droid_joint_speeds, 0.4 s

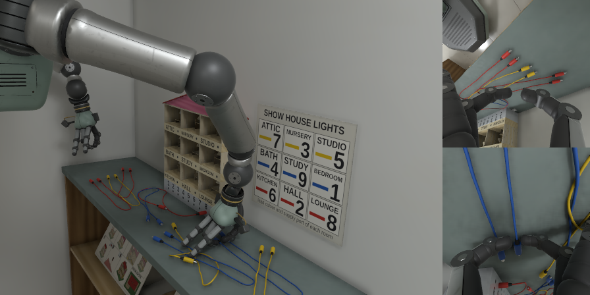R joints 75 35 -117 77 -44 8 -50, 526 -200 2, -5 25 -97, -100 -7 3, 12, tips 0 -15 128, 23 103 129, 0 14 131, -23 103 129. L joints 62 99 -94 117 -46 -3 -27, 346 473 131, 19 -17 -97, 65 76 -1, 12, tips 0 16 129, 23 -101 130, 0 -14 130, -23 -102 129. Torso joints 873. Base. Camera -3 -1067 542, 50 83 -25, 86 -51 4

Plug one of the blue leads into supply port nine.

[-0.01, -0.02, 0.00, -0.02, 0.00, 0.00, 0.01, 0.90, 0.000, 0.000, 0.003, 0.000, 0.000, 0.000, 0.000, 0.000, 0.000, 0.000, 0.000, 0.000, 0.00, 0.00, 0.00, 0.00, 0.00, 0.00, 0.00, 0.90, 0.000, 0.000, 0.000, 0.000, 0.000, 0.000, 0.000, 0.000, 0.000, 0.000, 0.000, 0.000, 0.000, 0.000, 0.000, 0.000]
